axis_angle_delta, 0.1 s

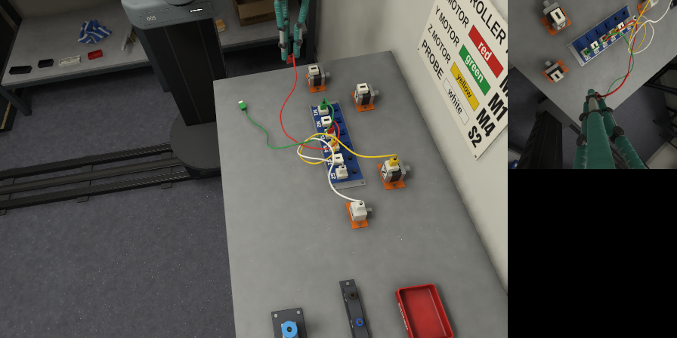R 395 332 163, 27 -6 -96, 95 17 26, 19. Camera 1068 222 774, -51 -3 -86, 13 99 -11

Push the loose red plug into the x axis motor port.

position: -1.9 2.6 -0.3; rotation: 0.23 -0.93 -0.29 13.7; gripper: 0.7
